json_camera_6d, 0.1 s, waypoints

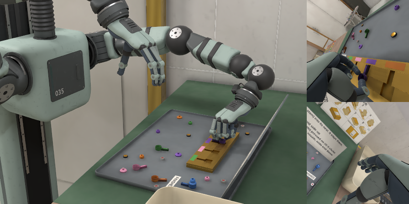R -27 -56 887, 1 93 37, 84 19 -51, 81, tips 13 -10 103, 18 89 104, 3 90 105, -11 90 102. L 185 105 1167, -10 96 25, 83 -6 56, 6, tips 14 -25 91, 15 -50 92, 5 -37 56, -9 -35 50. Base. Camera 549, -1 -93 -36
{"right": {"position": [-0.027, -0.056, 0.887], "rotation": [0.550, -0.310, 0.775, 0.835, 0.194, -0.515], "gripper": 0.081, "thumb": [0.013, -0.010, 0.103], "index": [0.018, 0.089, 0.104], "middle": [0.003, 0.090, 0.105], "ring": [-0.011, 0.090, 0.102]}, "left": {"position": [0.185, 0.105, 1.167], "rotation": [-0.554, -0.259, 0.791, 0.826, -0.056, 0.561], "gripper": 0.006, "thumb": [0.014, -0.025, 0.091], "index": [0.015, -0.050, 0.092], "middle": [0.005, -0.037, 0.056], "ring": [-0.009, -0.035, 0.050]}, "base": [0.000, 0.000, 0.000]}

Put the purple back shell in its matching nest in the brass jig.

{"right": {"position": [-0.027, -0.056, 0.887], "rotation": [0.550, -0.310, 0.775, 0.835, 0.193, -0.515], "gripper": 0.081, "thumb": [0.013, -0.010, 0.103], "index": [0.018, 0.089, 0.104], "middle": [0.003, 0.090, 0.105], "ring": [-0.011, 0.090, 0.102]}, "left": {"position": [0.184, 0.107, 1.168], "rotation": [-0.554, -0.259, 0.792, 0.827, -0.056, 0.560], "gripper": 0.000, "thumb": [0.015, -0.028, 0.089], "index": [0.016, -0.046, 0.090], "middle": [0.005, -0.037, 0.056], "ring": [-0.008, -0.035, 0.050]}, "base": [0.000, 0.000, 0.000]}
